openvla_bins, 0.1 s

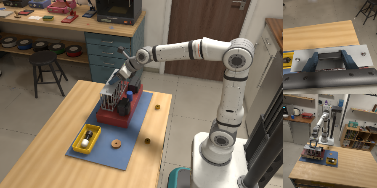R -136 -79 1083, -70 41 59, 27 -62 74, 60. Base. Camera 1698, 2 -76 -65

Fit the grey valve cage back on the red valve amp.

128 128 129 128 128 128 180 128 128 128
